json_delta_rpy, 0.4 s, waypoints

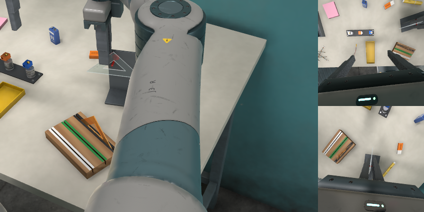R 749 72 124, 0 0 -100, 99 15 0, 12. L 657 303 237, 0 0 -100, 0 -100 0, 128. Camera -37 -295 789, 69 20 -69, 31 -95 3

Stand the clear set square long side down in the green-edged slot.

{"right": {"position": {"x": -0.2, "y": 0.6, "z": -5.2}, "rotation": {"roll": 0.1, "pitch": -0.1, "yaw": 0.0}}, "left": {"position": {"x": -0.3, "y": 0.0, "z": 0.2}, "rotation": {"roll": 0.1, "pitch": -0.1, "yaw": 0.0}}}
